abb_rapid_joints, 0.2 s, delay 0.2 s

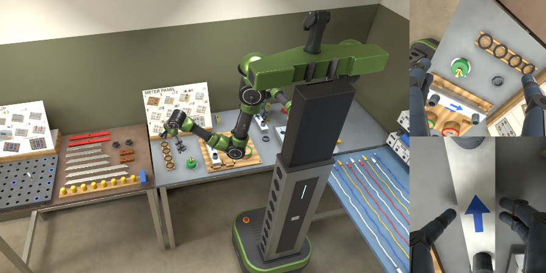R joints -12 18 74 39 -84 99, 563 -51 40, 0 0 -100, 2 -100 0, 63, tips 0 -41 146, 12 39 147, -12 39 146. L joints 67 2 121 23 -90 149, 287 584 201, 0 0 -100, 88 47 0, 126, tips 0 75 145, 12 -74 147, -12 -74 147. Torso joints 718. Base. Camera -987 693 1423, 71 -17 -68, -24 -97 -2
T_ROB_R: MoveAbsJ [-11.6,17.6,73.8,39.3,-84.3,99.2], vmax, fine, tool0;
T_ROB_R: g_MoveTo 62.6;
T_ROB_R: Set_thumb [0.0,-40.7,145.7];
T_ROB_R: Set_index [11.5,39.0,146.6];
T_ROB_R: Set_middle [-11.5,39.0,146.5];
T_ROB_L: MoveAbsJ [66.5,2.4,121.3,23.4,-90.5,148.9], vmax, fine, tool0;
T_ROB_L: g_MoveTo 126.1;
T_ROB_L: Set_thumb [0.0,75.2,145.4];
T_ROB_L: Set_index [11.5,-74.1,146.5];
T_ROB_L: Set_middle [-11.5,-74.1,146.5];
Set_torso [717.8];
Set_base [0.0,0.0,0.0];

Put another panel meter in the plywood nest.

T_ROB_R: MoveAbsJ [-11.6,17.6,72.9,39.3,-83.4,98.5], vmax, fine, tool0;
T_ROB_R: g_MoveTo 62.8;
T_ROB_R: Set_thumb [0.0,-40.6,145.7];
T_ROB_R: Set_index [11.5,39.3,146.7];
T_ROB_R: Set_middle [-11.5,39.3,146.5];
Set_base [0.1,-0.1,0.0];
